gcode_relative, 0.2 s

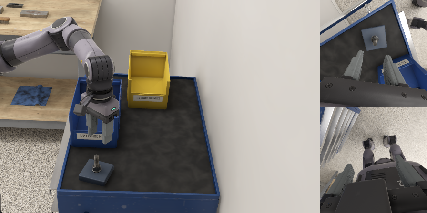R 275 50 244, 0 0 -100, 0 -100 0, 94. L 531 316 147, 0 0 -100, -99 -11 0, 45. Camera 1236 -267 858, -54 63 -55, 73 68 7

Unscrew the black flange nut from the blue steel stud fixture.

T2 G91 G1 X5.3 Y-1.1 Z-10.7
